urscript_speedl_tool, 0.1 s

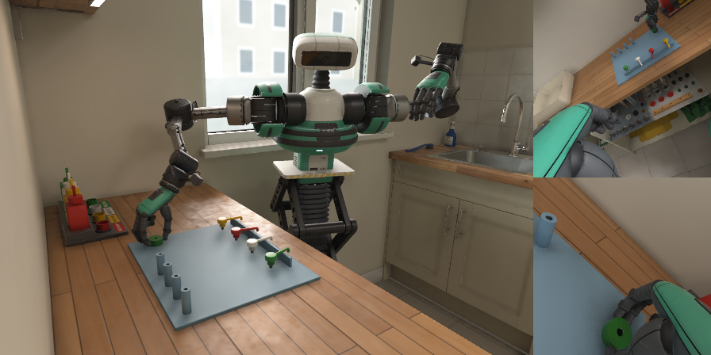R -301 414 902, 0 100 0, -77 0 -64, 34, tips 15 22 124, 24 71 125, 7 71 125, -10 40 66, -21 40 59. L 491 101 1144, 0 100 0, 75 0 66, 96, tips 15 12 123, 21 -106 124, 4 -106 125, -13 -107 122, -28 -104 102. Base. Camera 438, 0 26 97, 100 0 0

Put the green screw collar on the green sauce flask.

speedl(in_tool([-0.031, 0.008, -0.130, 0.00, 0.00, 0.00]), a=5) # right
rq_move(205) # right
set_thumb([0.001, 0.031, 0.001]) # right
set_index([0.000, 0.000, 0.000]) # right
set_middle([0.000, 0.000, 0.000]) # right
set_ring([0.000, 0.000, 0.000]) # right
set_little([0.000, 0.000, 0.000]) # right
speedl(in_tool([0.000, 0.000, 0.000, 0.00, 0.00, 0.00]), a=5) # left
rq_move(0) # left
set_thumb([0.000, 0.000, 0.000]) # left
set_index([0.000, 0.000, 0.000]) # left
set_middle([0.000, 0.000, 0.000]) # left
set_ring([0.000, 0.000, 0.000]) # left
set_little([0.000, 0.000, 0.000]) # left
set_base([0.000, 0.000, 0.00])
